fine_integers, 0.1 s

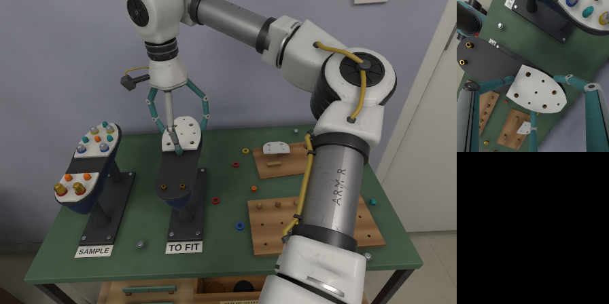R 619 -46 169, 0 0 -100, 100 0 0, 97, tips 0 -52 199, 48 30 200, -48 29 200. Base. Camera 87 -177 590, 74 3 -67, -2 -100 -6
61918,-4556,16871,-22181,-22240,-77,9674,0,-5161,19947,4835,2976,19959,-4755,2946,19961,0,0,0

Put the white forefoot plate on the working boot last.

61932,-4560,16775,-22193,-22254,-77,8348,0,-5261,19947,4835,2976,20059,-4755,2946,20061,-4,6,2
